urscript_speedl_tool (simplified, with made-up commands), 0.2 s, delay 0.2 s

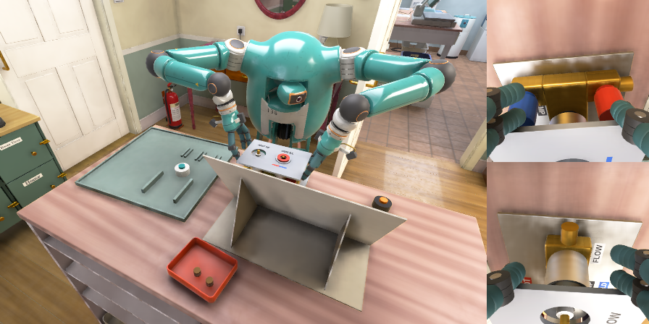R 3 515 750, 31 94 -15, 32 5 95, 70, tips 0 -44 145, 12 42 147, -12 43 147. L 216 512 650, -30 95 12, -52 -5 -85, 70, tips 0 44 145, 12 -43 147, -12 -43 146. Base. Camera 1460, 1 60 80, 100 -1 0

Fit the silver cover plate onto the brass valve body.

right: speedl(in_tool([0.006, 0.001, 0.015, -0.02, 0.03, -0.04]), a=5)
right: rq_move(111)
right: set_thumb([0.000, 0.000, 0.000])
right: set_index([0.000, 0.000, 0.000])
right: set_middle([0.000, 0.000, 0.000])
left: speedl(in_tool([0.000, -0.002, 0.023, 0.00, 0.00, 0.00]), a=5)
left: rq_move(114)
left: set_thumb([0.000, 0.000, 0.000])
left: set_index([0.000, 0.000, 0.000])
left: set_middle([0.000, 0.000, 0.000])
set_base([0.000, 0.000, 0.00])
